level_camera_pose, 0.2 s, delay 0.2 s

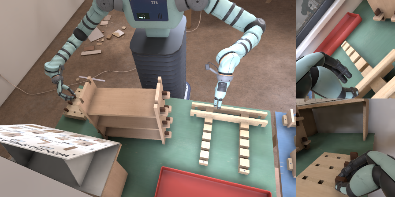R -567 839 665, 74 64 -21, -27 0 -96, 4, tips 13 31 104, 18 47 105, 3 48 104. L 197 776 500, 0 100 1, 27 -1 96, 20, tips 13 -23 105, 18 -56 105, 4 -55 105. Base. Camera 1692, -12 81 58, 99 15 0
R358710416574564479473500404004t500500500i500500500m500500500 L549694375500600501527499596020t500500500i500500500m500500500 B500500500

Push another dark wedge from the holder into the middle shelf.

R358704416574564479472499404000t502521491i498485494m501495498 L549694375500600501527499596019t500500499
